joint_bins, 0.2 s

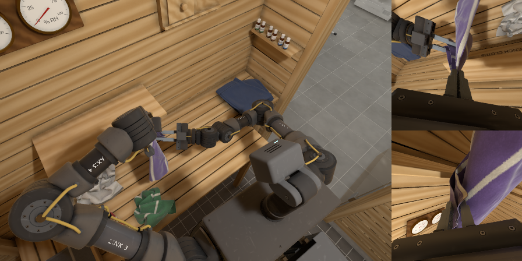R joints 67 21 -87 117 13 -36 31, 529 118 384, 54 84 2, -71 48 -51, 16. L joints 137 34 -97 118 -72 17 153, 504 158 516, 44 -23 -86, 46 89 0, 3. Torso joints 805. Base. Camera 51 262 1189, 44 -30 -85, -54 -84 2

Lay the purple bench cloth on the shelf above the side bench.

128 128 128 128 128 128 129 18 128 128 128 128 128 128 128 14 128 128 128 128
